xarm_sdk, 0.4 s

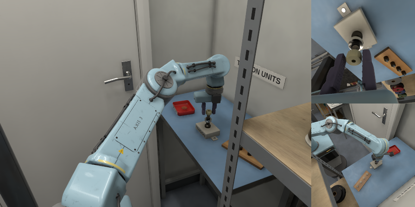R 608 444 106, -1 0 -100, 96 -30 0, 31. Camera 126 -249 609, 28 83 -49, 94 -35 -5
arm.set_servo_cartesian([608.0, 444.0, 106.1, -179.7, 0.2, 72.8])
arm.set_gripper_position(366)

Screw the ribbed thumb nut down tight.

arm.set_servo_cartesian([606.6, 456.5, 106.8, -179.9, -0.2, 123.6])
arm.set_gripper_position(359)
